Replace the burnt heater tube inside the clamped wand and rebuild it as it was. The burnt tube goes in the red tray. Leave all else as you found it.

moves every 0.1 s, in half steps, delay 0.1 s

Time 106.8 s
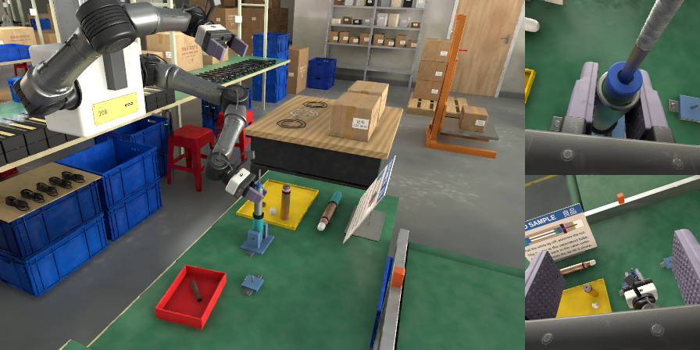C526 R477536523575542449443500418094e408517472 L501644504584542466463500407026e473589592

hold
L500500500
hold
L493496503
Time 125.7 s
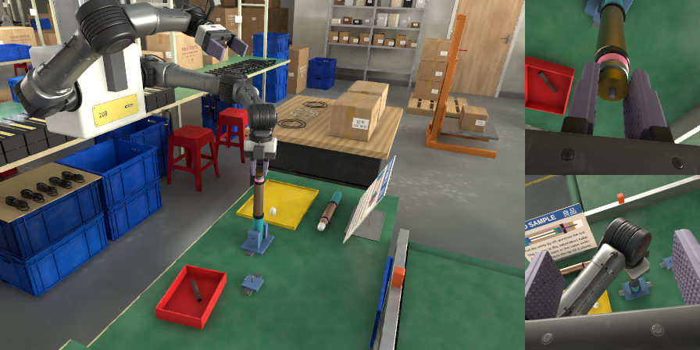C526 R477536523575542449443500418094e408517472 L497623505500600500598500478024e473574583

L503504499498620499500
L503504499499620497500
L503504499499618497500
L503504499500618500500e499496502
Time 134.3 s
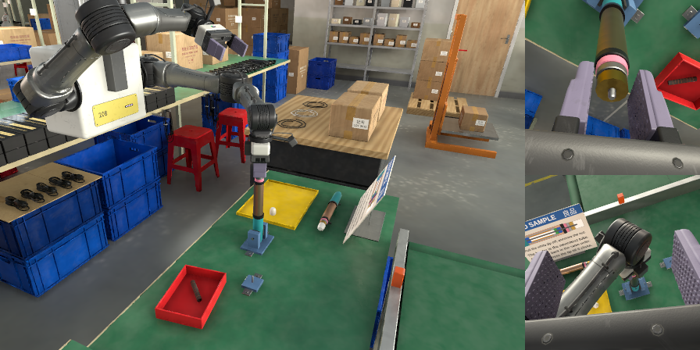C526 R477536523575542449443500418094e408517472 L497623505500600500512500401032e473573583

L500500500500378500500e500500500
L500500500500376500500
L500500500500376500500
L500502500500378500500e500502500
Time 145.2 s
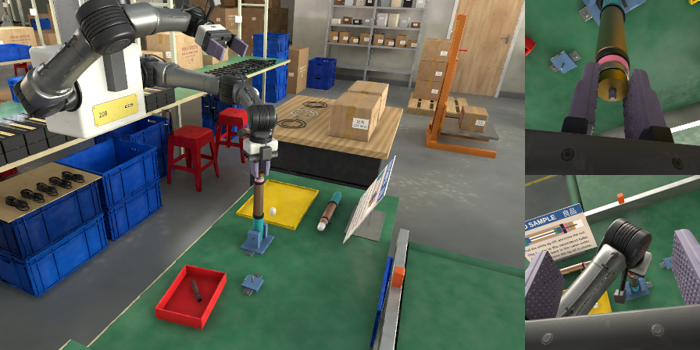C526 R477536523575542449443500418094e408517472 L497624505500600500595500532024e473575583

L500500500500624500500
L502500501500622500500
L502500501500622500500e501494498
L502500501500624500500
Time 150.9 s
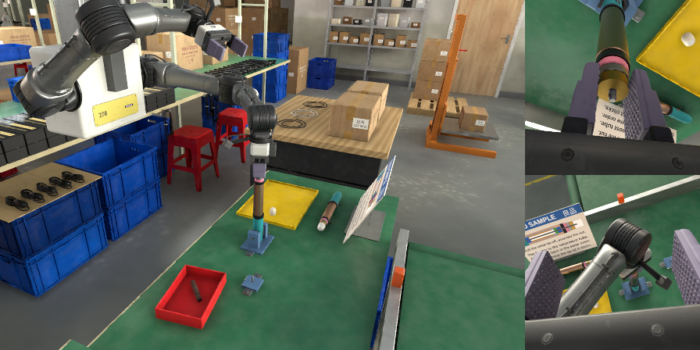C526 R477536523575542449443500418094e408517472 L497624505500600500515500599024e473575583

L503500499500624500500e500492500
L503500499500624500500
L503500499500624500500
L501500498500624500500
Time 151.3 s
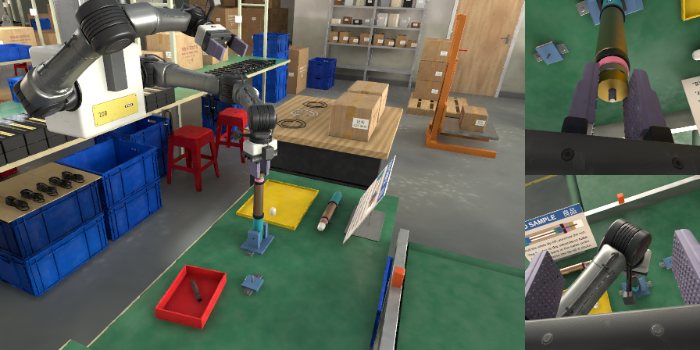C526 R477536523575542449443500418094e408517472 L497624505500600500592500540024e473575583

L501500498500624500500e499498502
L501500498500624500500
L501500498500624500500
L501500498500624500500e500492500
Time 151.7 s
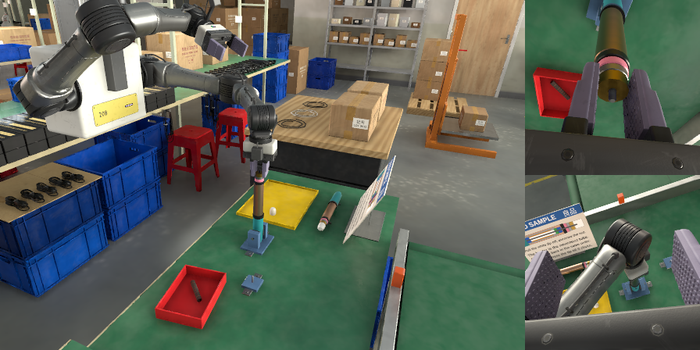C526 R477536523575542449443500418094e408517472 L497624505500600500593500464024e473575583

L501500498500624500500
L501500498500624500500
L500500500500624500500
L500500500500624500500e501494498
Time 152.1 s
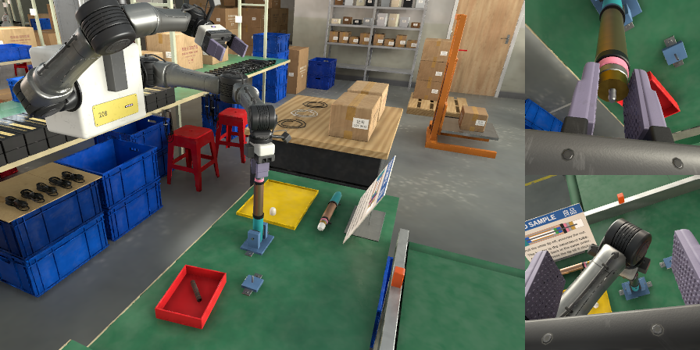C526 R477536523575542449443500418094e408517472 L498624505500600500520500402024e473574583

L500500500500624500500
L500500500500624500500
L500500500500618500500
L500500500500578500500
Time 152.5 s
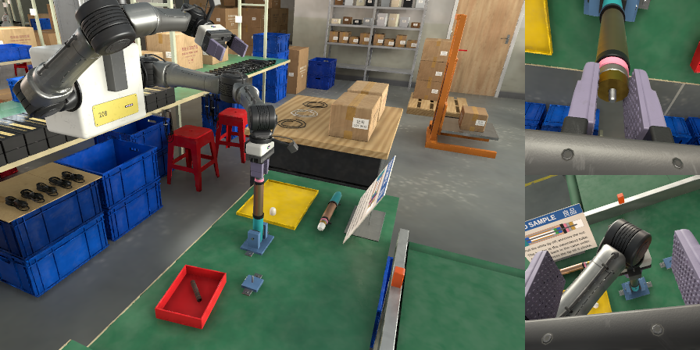C526 R477536523575542448443500418094e408517472 L497624505500600500447500415024e473574583

hold
L500500500500508500500
hold
L500500500500502500514
hold
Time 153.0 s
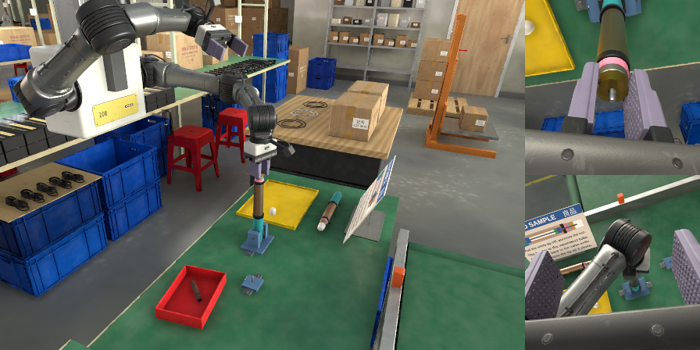C526 R477536523575542449443500418094e408517472 L498624505500600500429500430024e473574583

hold
L500500500500502500500
L500498500
L500484500
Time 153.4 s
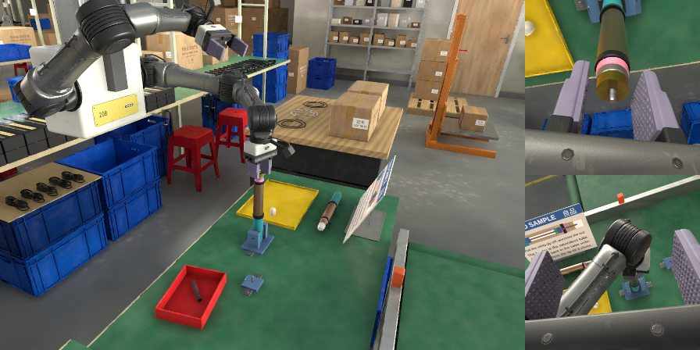C526 R477536523575542449443500418094e408517472 L498624505500600500428500430038e473574583

L502468501e502478501
L502450504500498500500e504464505
L504444512500496500500
L509460536500488500500
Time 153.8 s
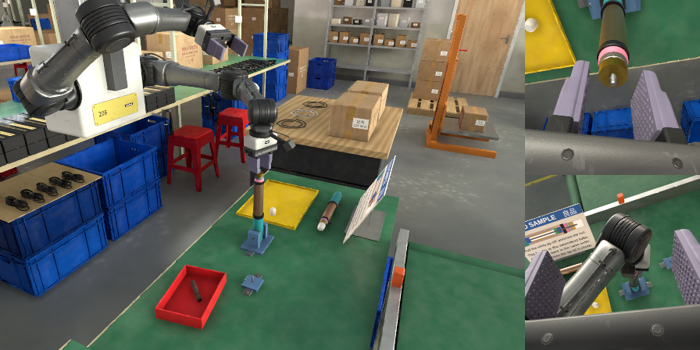C526 R477536523575542448443500418094e408517472 L498618506500600500429500430038e473570583

L520480563500478500500
L531498589500466500500
L534504606500460500504
L535520614500454500500
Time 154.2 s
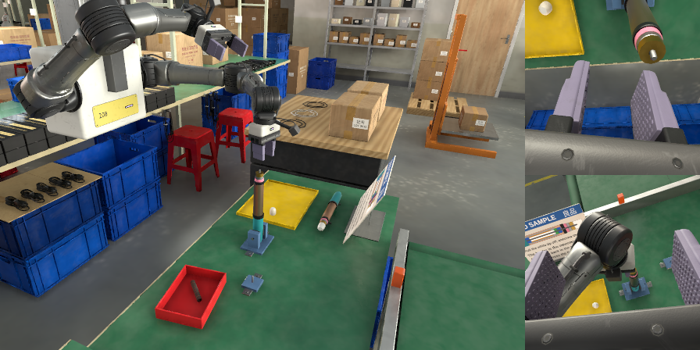C526 R477536523575542449443500418094e407517472 L501613517501600500440500420038e477567595

L535542612499450502500e510520604
L528572593501452503500e504532578
L521598568502456501500e498542555
L514616544500460500500e496558531
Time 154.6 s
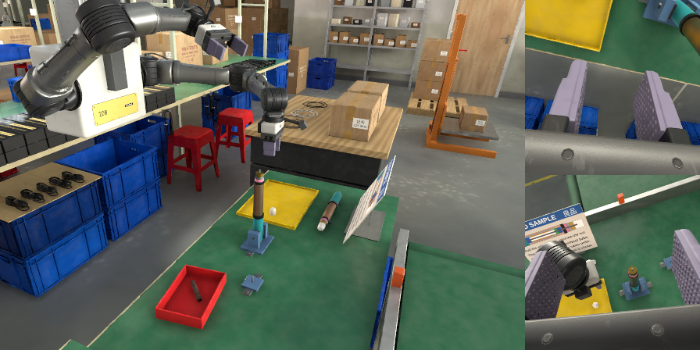C526 R477535523575542449443500418094e408516472 L509621540500600500470500404042e480571616

L509616528500466500500e494556513
L508620523500468500500e491558506
L507618522500468500500e490558500
L504614522500470500500
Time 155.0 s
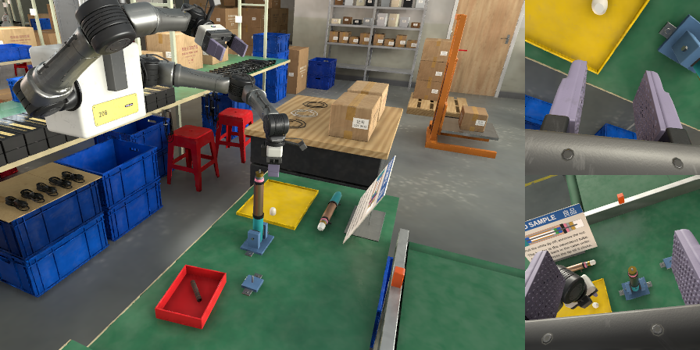C526 R477536523575542449443500418094e408517472 L511645547500600500497500400042e478583620

L505608521501472498500
L505594513501478498500
L503576509498484499500
L502554504
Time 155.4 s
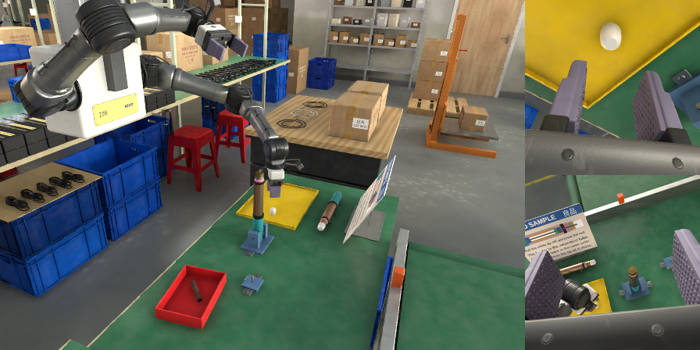C526 R477536523575542449443500418094e408517472 L512668551500600501517501401042e475595619

L502540504500498500500
L501522498
hold
hold
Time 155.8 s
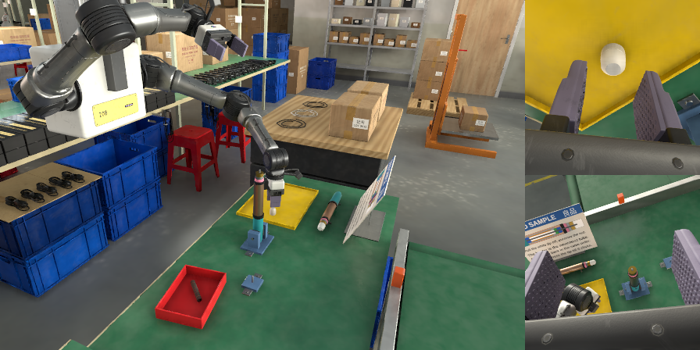C526 R477536523575542448443500418094e408517472 L512677552500600500520500402042e474600617

hold
hold
hold
L500510500500500500496
L499524502
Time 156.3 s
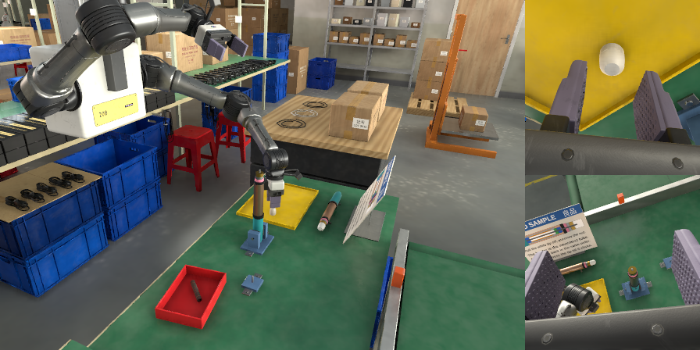C526 R477536523575542449443500418094e408517472 L512677552500600500520500402042e474600617

L499536502
L500540500
L500538500
L500530500500500500475e495510487
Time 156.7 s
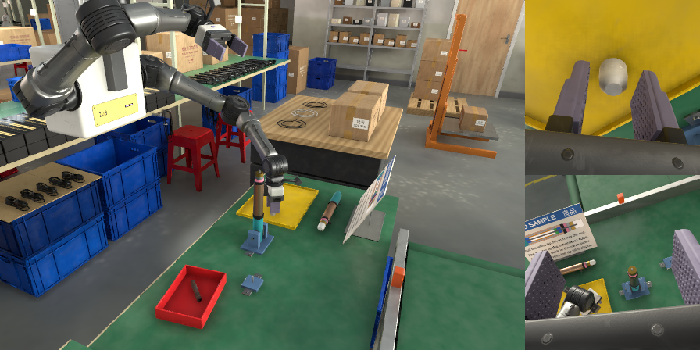C526 R477536523575542448443500418094e408517472 L512685552500600500520500402038e472604615

L500516500
hold
hold
L500498500
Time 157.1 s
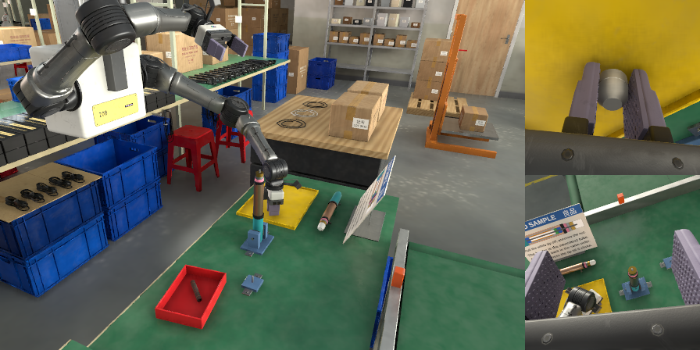C526 R477536523575542448443500418094e408517472 L512687552500600500520500402023e472605613

L500484500
L500462500
L501432498
L501408496500502500500
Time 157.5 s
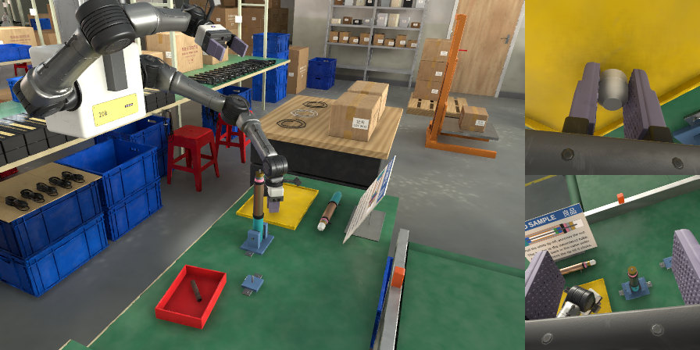C526 R477536523575542449443500418094e408517472 L512682552500600500520500402023e472604614

L498394489500504500500
L494386484500504500500e519436518
L492376480500506500500
L493370478502508501500
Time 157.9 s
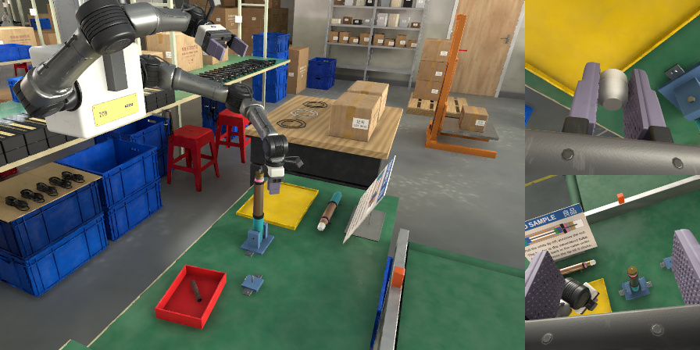C526 R477536523575542449443500418094e408517472 L511660549501600500518500402023e476593620

L494368477502508501500
L493368475499508502500
L490370466500508500500e508436481
L484378453500508500500e506436463
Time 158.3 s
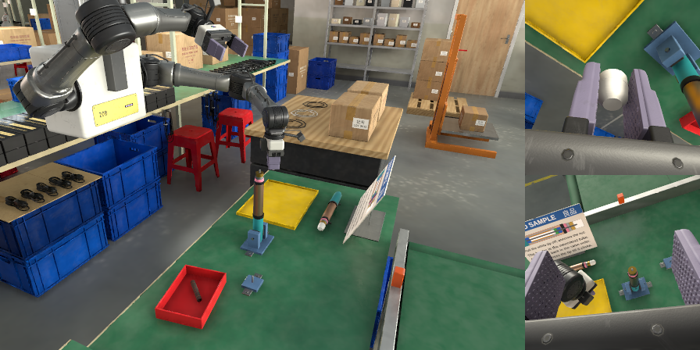C526 R477536523575542449443500418094e408517472 L510632544500600499512499401023e479580620

L477404428500510500500e503450436
L472436410500510500500e497464420
L470472403502510501500
L470494406500508500500
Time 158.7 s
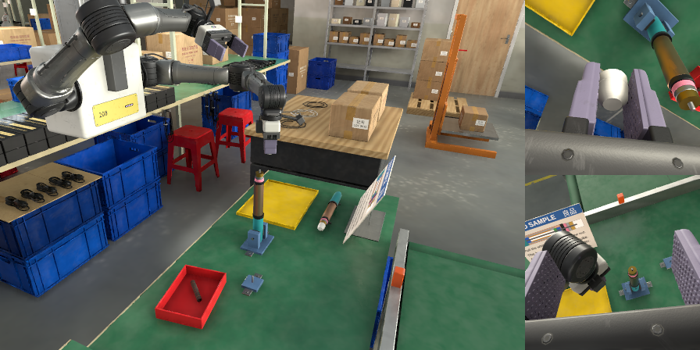C526 R477536523575542448443500418094e408517472 L505614529500600500505500400023e479569609

L471506409500508500500
L471508412498508499500
L477508428500506500500
L484506450500504500500
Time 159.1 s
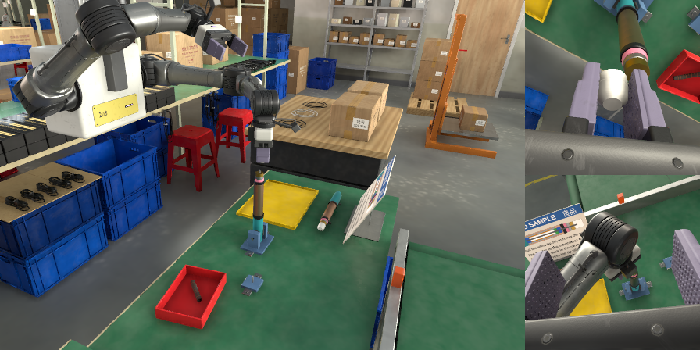C526 R477536522575542448443500418094e408517473 L498615508500600500499500400023e474569586

L493502475
hold
hold
hold
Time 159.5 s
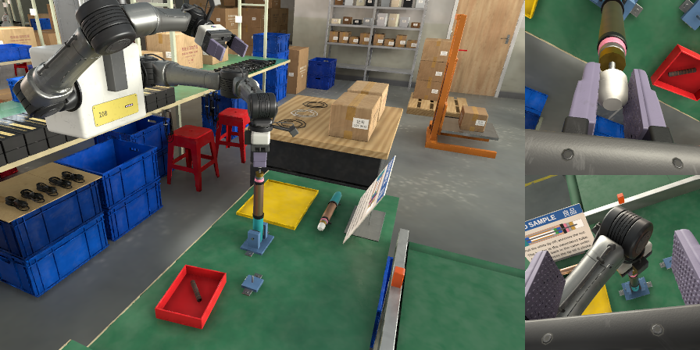C526 R477536523575542449443500418094e408517472 L498615505500600500498500400023e473570583

L500510500
L500520500
L500524500
L501520498
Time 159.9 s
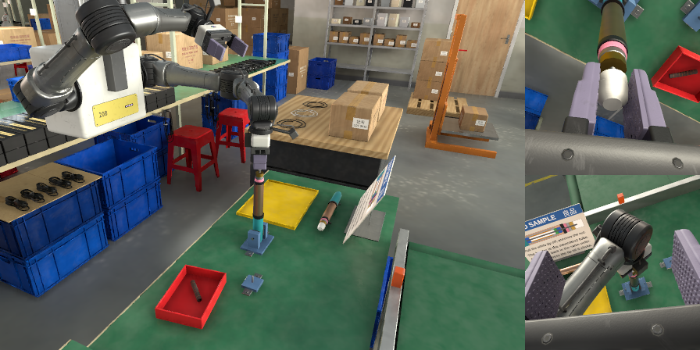C526 R477536523575542449443500418094e408517472 L497618505500600500498500400023e473571583

L503512499
hold
hold
L503514499
L503524499e499508502
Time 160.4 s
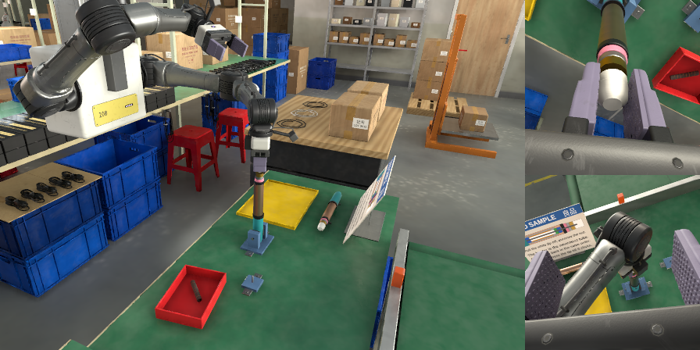C526 R477536523575542449443500418094e408517472 L497619505500600500498500400023e473572583

L503530499e499508502
L503528499
L503526499
hold
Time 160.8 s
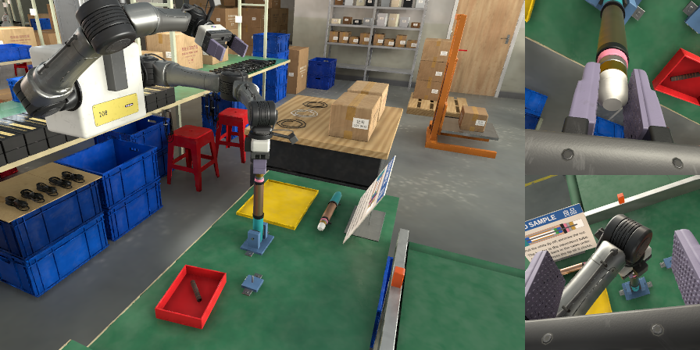C526 R477536523575542449443500418094e408517472 L497621505500600500498500400023e473572583

hold
L502520501
L502512501
L500504500
L501496498
hold
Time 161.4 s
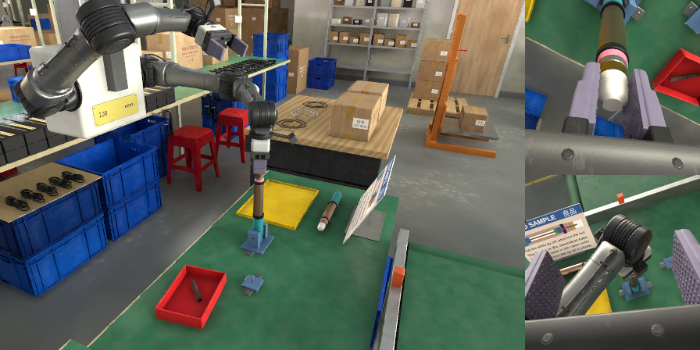C526 R477536523575542448443500418094e408517472 L498621505500600500498500400023e473572583

hold
hold
L501496498498500499515
hold
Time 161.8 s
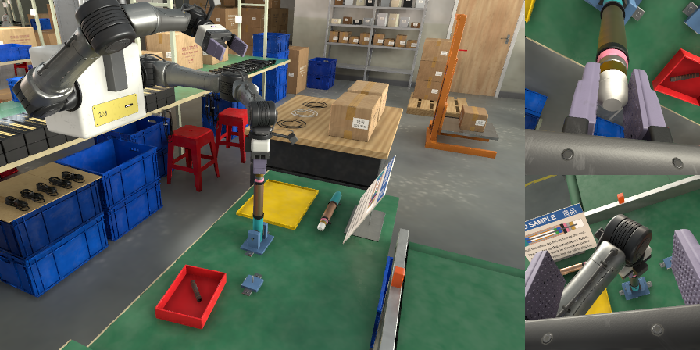C526 R477536523575542449443500418094e408517472 L498621505500600500498500400023e473572583

hold
hold
hold
L499500502
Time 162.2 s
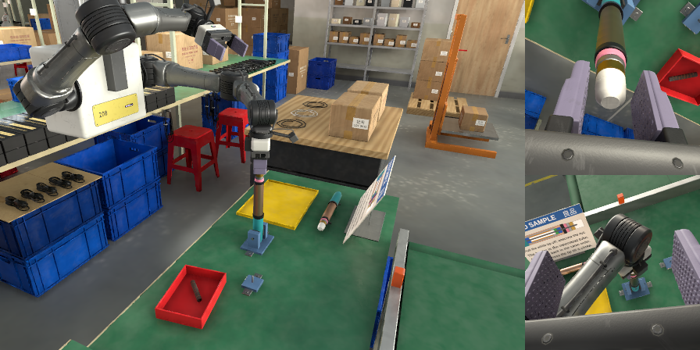C526 R477536523575542448443500418094e408517472 L498620505500600500498500400038e473572583

L499492502
L502476501
L501454503500500500540
L501430506502500501540
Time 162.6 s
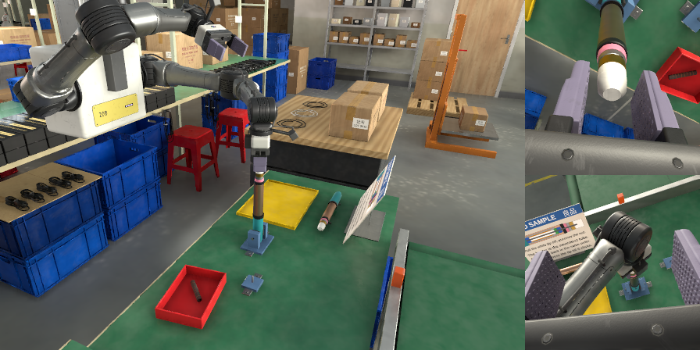C526 R477536523575542449443500418094e408517472 L498617505500600500498500400038e473571583

L503428524502500501540
L508446552500500500540e518468551
L515470581500500500540e525480580
L516482599500500500536e524488599
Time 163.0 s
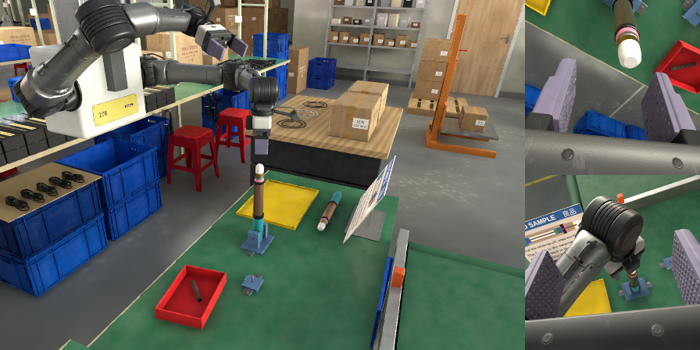C526 R477536522575542449443500418094e408517472 L499604513500600500498500400062e475564589

L515488591
L509492567
L504494537
hold
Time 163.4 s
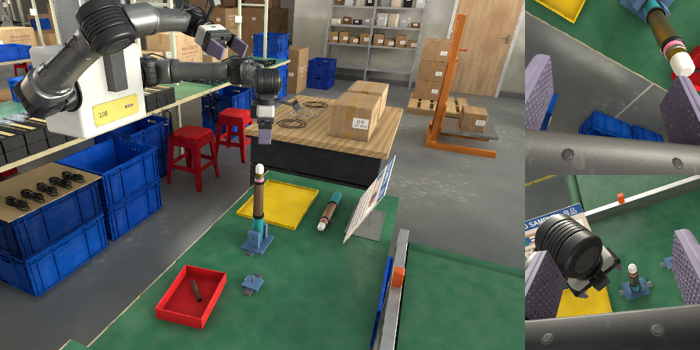C526 R477536523575542449443500418094e408517472 L501602529501600500498500400094e479562607

hold
L500500500
hold
hold
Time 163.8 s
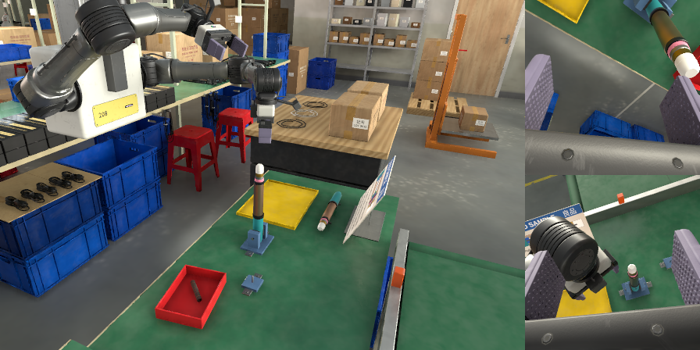C526 R477536523575542449443500418094e408517472 L501602530500600500498500400094e479562608

hold
hold
hold
hold
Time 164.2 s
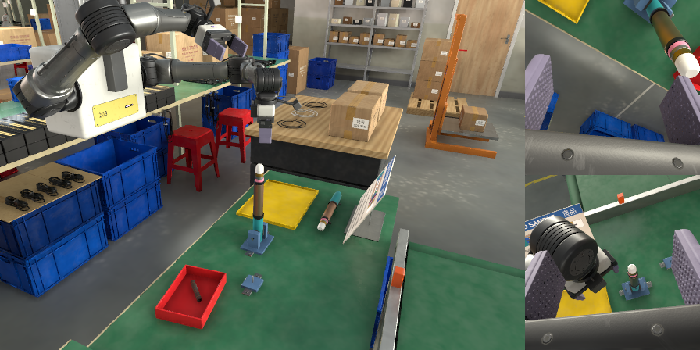C526 R477536523575542449443500418094e408517472 L501602530500600500498500400094e479562608

done
